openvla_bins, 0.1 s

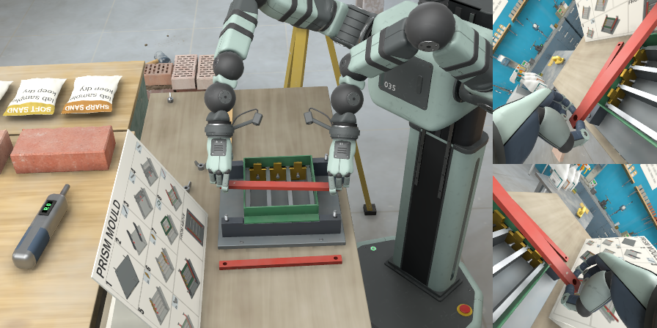R -47 52 1460, 3 78 62, -7 62 -78, 7, tips 14 25 91, 16 52 92, 5 38 52, -8 36 47. L 197 56 1434, 5 77 63, 18 -63 76, 7, tips 15 -25 91, 15 -52 92, 5 -38 53, -8 -35 47. Base. Camera 1065, -5 -78 -63

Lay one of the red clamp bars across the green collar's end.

128 128 128 128 128 128 0 128 128 128 128 128 128 128 128 128 128 128 128 128 128 128 128 128 128 0 128 128 128 128 128 128 128 128 128 128 128 128 134 122 134
